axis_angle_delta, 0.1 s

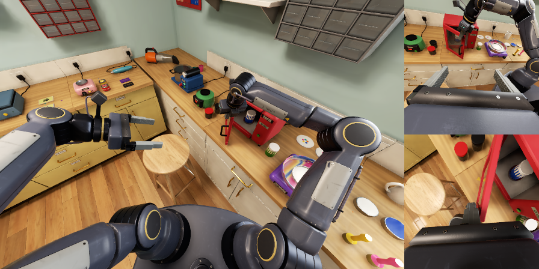R 556 -40 1086, 33 11 -94, 31 -95 0, 0. L 306 206 1212, 45 -75 -49, -83 -56 9, 110. Camera 48 11 1543, 63 9 -77, 14 -99 0

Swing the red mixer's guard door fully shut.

right position: 0.3 -5.1 0.2; rotation: -0.02 0.10 -0.99 5.5; gripper: 0.0
left position: 0.0 0.0 0.0; rotation: 0.68 -0.58 0.44 0.1
